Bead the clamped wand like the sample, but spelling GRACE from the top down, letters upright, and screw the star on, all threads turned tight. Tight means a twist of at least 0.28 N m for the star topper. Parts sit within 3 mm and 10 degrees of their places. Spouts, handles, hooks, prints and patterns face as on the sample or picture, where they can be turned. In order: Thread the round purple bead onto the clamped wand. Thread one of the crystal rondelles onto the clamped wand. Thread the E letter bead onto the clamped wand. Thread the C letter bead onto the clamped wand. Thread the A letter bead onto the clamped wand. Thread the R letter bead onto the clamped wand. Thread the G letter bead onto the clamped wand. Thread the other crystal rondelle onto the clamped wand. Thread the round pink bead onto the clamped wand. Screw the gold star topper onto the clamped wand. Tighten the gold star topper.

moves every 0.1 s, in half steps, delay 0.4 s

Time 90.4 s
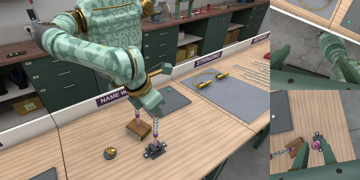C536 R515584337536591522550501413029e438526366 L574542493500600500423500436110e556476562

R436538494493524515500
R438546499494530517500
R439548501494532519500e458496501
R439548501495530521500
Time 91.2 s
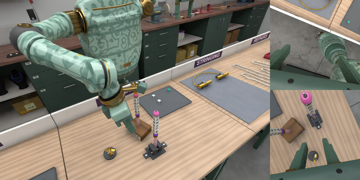C536 R491596333523597506523501403035e419526365 L574542493500600500423500436110e556476562

R443548502501528519500
R453552500502524516500
R468552499500516513500
R483540500500508506500
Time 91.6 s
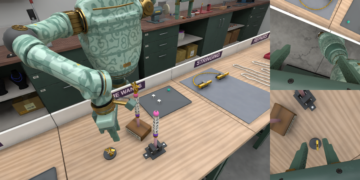C536 R477607333508600501499501400035e414527366 L574542493500600500423500436110e556476562

R494526502
R499512503
hold
R500500500
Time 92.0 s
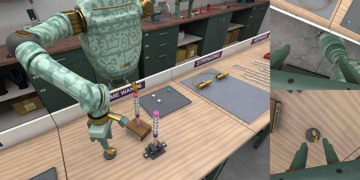C536 R470618333499600501486501401035e415531366 L574542493500600500423500436110e556476562

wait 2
R500506500
R500518500
R500532500
R500540500500498500500
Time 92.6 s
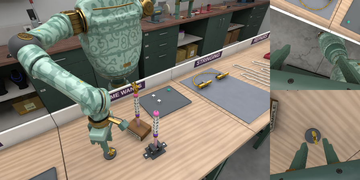C536 R470620333499600501486501401035e415532366 L574542493500600500423500436110e556476562

R500540500
R501534502
R500522500
R500512500
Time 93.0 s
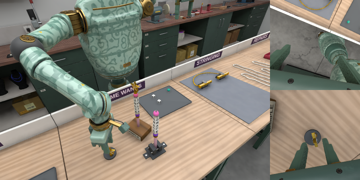C536 R470625333499600501487501401035e417536366 L574542493500600500423500436110e556476562

R500506500
hold
hold
R500498500500500500465
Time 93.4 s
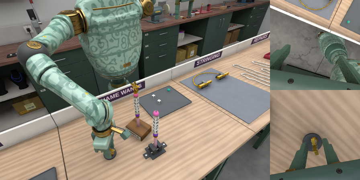C536 R470632333499600501487501401035e419539366 L574542493500600500423500436110e556476562

hold
hold
hold
hold
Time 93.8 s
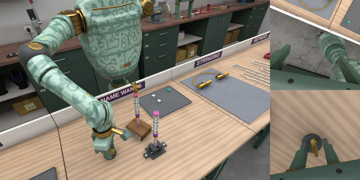C536 R470632333499600501487501401032e419540366 L574542493500600500423500436110e556476562

hold
R499490503
R499476503
R500454500
R504434500500498500500
R520418501500488500500
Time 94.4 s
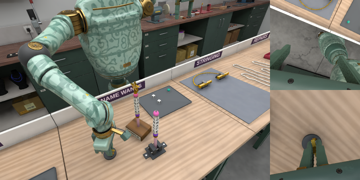C536 R470632333499600501487501401007e419539366 L574542493500600500423500436110e556476562

R535410502500478500500
R548408502501472502500
R554408501501468502500
R554408501500468500500
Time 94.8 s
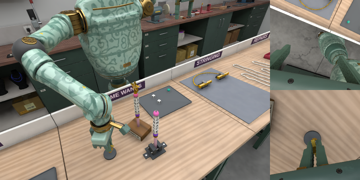C536 R471620333499600500489500401007e416532365 L574542493500600500423500436110e556476562

R554408501502468499500
R554408501500468500500
R556410503500468500500
R563420504500468500500
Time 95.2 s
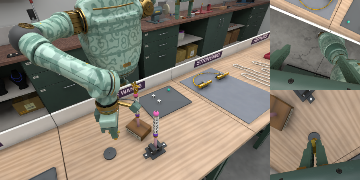C536 R482600333499600500511501401007e423522366 L574542493500600501423500436110e556476562

R570432506500470500500
R571460508500478500500
R567484507500486500500
R550498507500492500500
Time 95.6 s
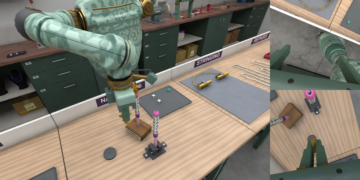C536 R494581333499600501535501406007e435513368 L574542493500600501423500436110e556476562

R529502504497496499500
R511502502
hold
hold
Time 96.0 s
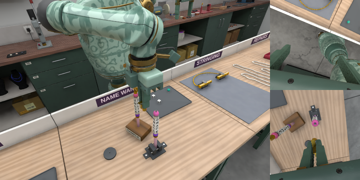C536 R509573335499600501549502413007e450512372 L574542493500600501423500436110e556476562

hold
R508502504
R514504508502500499500
R516506509
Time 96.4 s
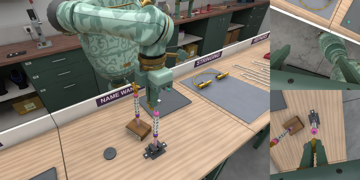C536 R512574335499600500550501413007e451512372 L574542493500600500423500436110e556476562

R514506508
R506508504
R501510502
R500510500
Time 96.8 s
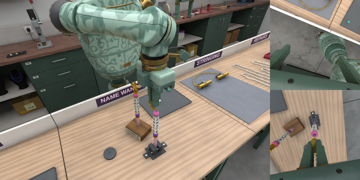C536 R514575336500600501550501413007e453513373 L574542493500600500423500436110e556476562

R500508500
hold
hold
hold
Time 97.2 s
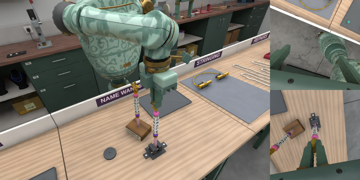C536 R515577336500600501550501413007e454515373 L574542493500600500423500436110e556476562

R498500501500534500500
R500502500500572500500
R500502500500594500500
R498502501500604500500
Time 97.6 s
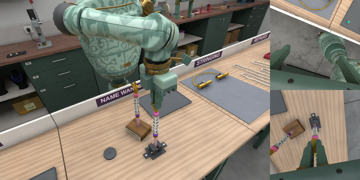C536 R515577337500600501550501413007e454515373 L574542493500600500423500436110e556476562

R498502501500608500500
R498502501500610500500
R498502501500610500500
R498502501501610502500
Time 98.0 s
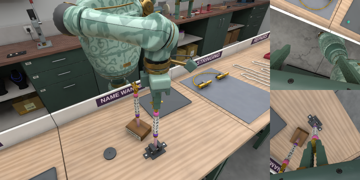C536 R515577337500600501486501401007e454515373 L574542493500600500423500436110e556476562

R498502501500610500500e503496501
R498502501500610500500
R498502501502610499500
R501502502502610499500
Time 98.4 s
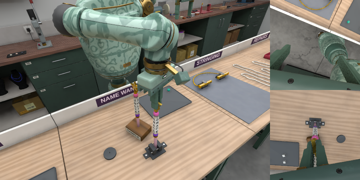C536 R515577337500600501412500453007e454516373 L574542493500600500423500436110e556476562

R501502502502610499500
R501502502502606499500
R501502502502598499500
R501502502502582499500
